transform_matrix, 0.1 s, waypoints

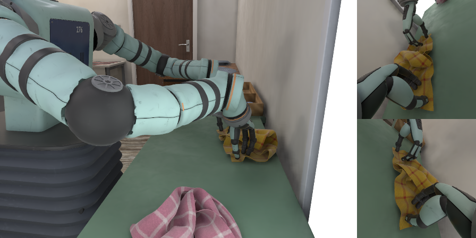R 546 -19 13, 0 1 -100, 58 82 1, 23, tips 13 23 104, 18 58 105, 3 58 105. L 510 158 13, 1 0 -100, -73 68 -1, 25, tips 13 -21 104, 18 -58 106, 3 -58 106. Base. Camera 489 -668 297, -15 95 -29, 99 15 -1
right matrix: -0.818 0.575 0.001 0.546 0.575 0.818 0.007 -0.019 0.004 0.006 -1.000 0.013; gripper: 0.023; thumb: 0.013 0.023 0.104; index: 0.018 0.058 0.105; middle: 0.003 0.058 0.105
left matrix: -0.684 -0.729 0.005 0.510 -0.729 0.684 -0.003 0.158 -0.002 -0.006 -1.000 0.013; gripper: 0.025; thumb: 0.013 -0.021 0.104; index: 0.018 -0.058 0.106; middle: 0.003 -0.058 0.106
base: 0.000 0.000 0.000

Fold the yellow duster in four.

right matrix: -0.814 0.581 -0.006 0.547 0.581 0.814 -0.003 -0.019 0.003 -0.006 -1.000 0.009; gripper: 0.007; thumb: 0.014 0.035 0.102; index: 0.017 0.051 0.104; middle: 0.003 0.055 0.104
left matrix: -0.688 -0.726 0.005 0.510 -0.726 0.688 0.002 0.158 -0.005 -0.002 -1.000 0.010; gripper: 0.027; thumb: 0.013 -0.020 0.105; index: 0.018 -0.057 0.106; middle: 0.003 -0.057 0.106
